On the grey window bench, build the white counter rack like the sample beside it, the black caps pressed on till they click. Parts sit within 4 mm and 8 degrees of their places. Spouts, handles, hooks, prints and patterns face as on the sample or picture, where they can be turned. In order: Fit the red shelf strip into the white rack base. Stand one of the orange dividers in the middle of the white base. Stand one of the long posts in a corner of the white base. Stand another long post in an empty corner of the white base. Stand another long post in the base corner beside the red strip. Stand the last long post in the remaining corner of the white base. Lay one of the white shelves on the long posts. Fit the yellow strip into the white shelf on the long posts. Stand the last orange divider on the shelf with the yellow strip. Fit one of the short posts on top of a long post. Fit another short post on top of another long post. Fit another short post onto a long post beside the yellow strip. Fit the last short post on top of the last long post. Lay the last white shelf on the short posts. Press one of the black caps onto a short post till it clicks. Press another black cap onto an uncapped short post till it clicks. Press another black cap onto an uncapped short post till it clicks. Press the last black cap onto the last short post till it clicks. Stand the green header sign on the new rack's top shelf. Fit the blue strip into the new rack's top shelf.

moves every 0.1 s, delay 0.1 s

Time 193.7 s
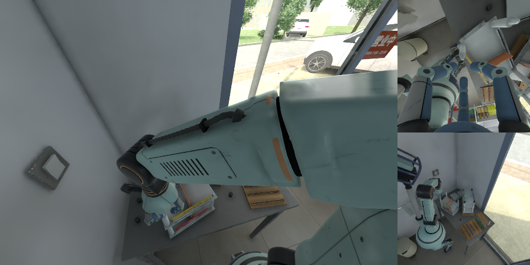C540 R481610289499600501559500581029t500477646i520512646m481511646e550509253

R547490516
R548497519
R548502523
R547505525500500499500
R546507528
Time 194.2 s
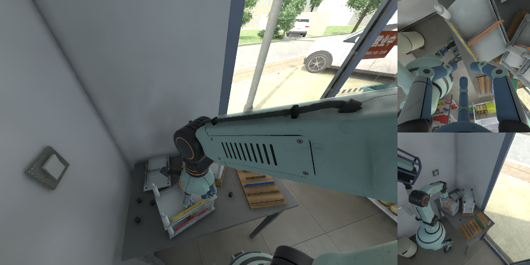C540 R506608299499600500559501581029t500477646i520512646m481511646e559509241

R545508530
R544509531
R543509533
R541510535
R540511536
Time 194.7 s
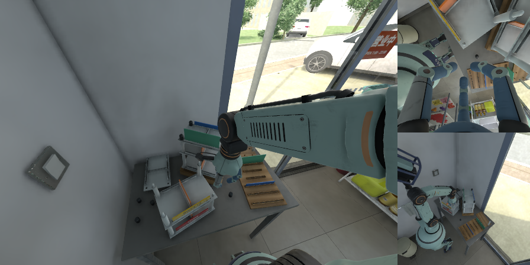C540 R529612315499600499559501581029t500477646i520512646m481511646e551509243

R540511537
R539510537
R538511538
R537511540
R535511541
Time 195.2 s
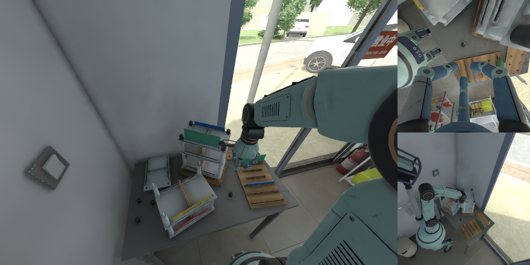C540 R550618335499600499559502581029t500477646i520512646m481511646e548511262

R535512541
R535512541501500498500
R533512541
R532512542
R532512544
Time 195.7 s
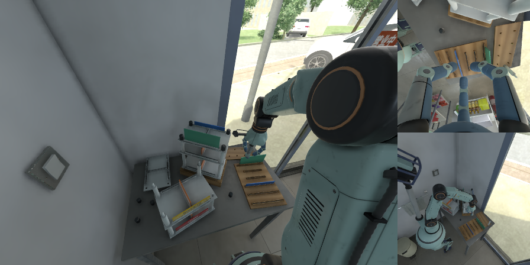C540 R568623357500600499559501581029t500477646i520512646m481511646e553518284

R532513544
R531513544
R529513543
R529514544
R529516545
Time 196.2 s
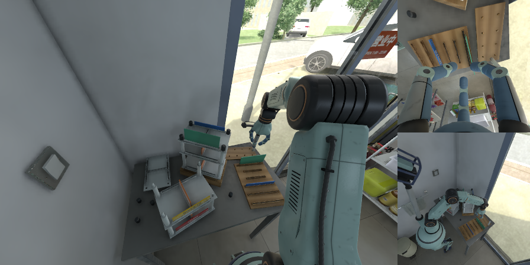C540 R584629381500600499559501581029t500477646i520512646m481511646e563533305

R527517545
R526518544
R526521543
R522525539
R519528534
